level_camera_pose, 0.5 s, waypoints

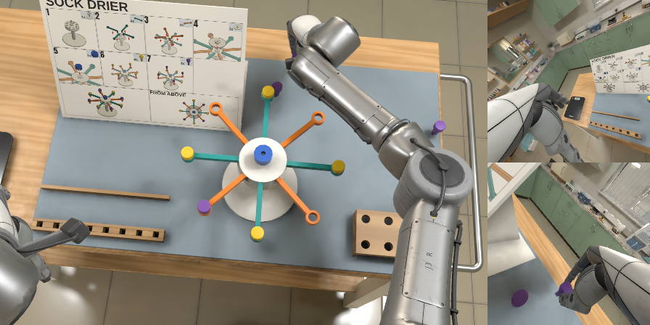R 128 1080 669, 0 100 0, -31 0 95, 10, tips 15 30 134, 17 65 135, 7 48 76, -11 44 68. L -282 682 158, 0 100 0, 64 0 -77, 104, tips 9 10 133, 25 -112 135, 6 -113 135, -11 -113 131. Base. Camera 1165, 0 94 35, 100 -1 0
R532770417500600500469500595010t500500500i500500500m500500500r500500500 L430671289500600500564500423104t500500500i500500500m500500500r500500500 B500500500

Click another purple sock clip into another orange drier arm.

R524741410500600500450500587000t502519495i503484494m500500495r500501495
